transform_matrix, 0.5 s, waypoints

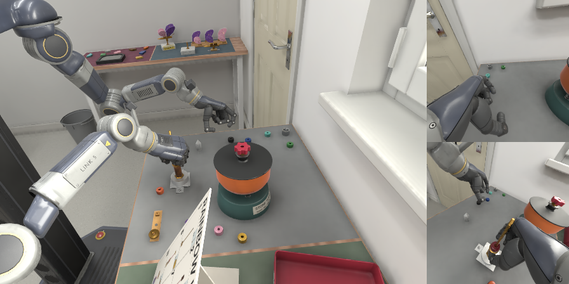R 445 84 95, -12 32 -94, 94 34 0, 21, tips 15 21 124, 15 73 126, 6 43 74, -10 41 65, -21 39 59. L 572 244 93, 25 -43 -87, -87 -50 0, 29, tips 16 -16 107, 16 -77 108, 6 -43 74, -10 -40 66, -21 -39 60. Base. Camera 676 -497 585, -15 80 -58, 99 12 -8
right matrix: -0.324 0.939 -0.116 0.445 0.883 0.344 0.320 0.084 0.340 0.001 -0.940 0.095; gripper: 0.021; thumb: 0.015 0.021 0.124; index: 0.015 0.073 0.126; middle: 0.006 0.043 0.074; ring: -0.010 0.041 0.065; little: -0.021 0.039 0.059
left matrix: 0.436 -0.865 0.249 0.572 -0.750 -0.502 -0.431 0.244 0.498 0.002 -0.867 0.093; gripper: 0.029; thumb: 0.016 -0.016 0.107; index: 0.016 -0.077 0.108; middle: 0.006 -0.043 0.074; ring: -0.010 -0.040 0.066; little: -0.021 -0.039 0.060
base: 0.000 0.000 0.000

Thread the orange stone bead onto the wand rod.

right matrix: -0.253 0.963 -0.089 0.439 0.896 0.268 0.353 0.063 0.364 0.010 -0.931 0.120; gripper: 0.033; thumb: 0.015 0.013 0.124; index: 0.015 0.081 0.126; ring: -0.010 0.040 0.066; little: -0.021 0.039 0.058
left matrix: 0.436 -0.865 0.249 0.572 -0.750 -0.502 -0.431 0.244 0.498 0.001 -0.867 0.093; gripper: 0.030; thumb: 0.015 -0.016 0.107; index: 0.016 -0.077 0.107; ring: -0.010 -0.040 0.065
